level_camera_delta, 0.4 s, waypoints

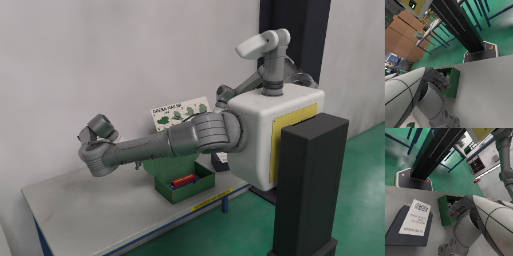R 104 732 1633, -23 96 14, -20 10 -97, 71, tips 11 7 134, 25 95 135, 6 94 135, -12 96 131. L -318 730 1328, -6 96 26, -99 -10 12, 71, tips 11 -7 134, 25 -95 135, 6 -95 135, -11 -95 131. Base. Camera 1726, -1 39 92, 100 3 0

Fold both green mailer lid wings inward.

R402500430499502500501t500501500i500500500m500500500r500499500 L598500571501498500501t500500500i500501500m500500500r500501500 B500500500
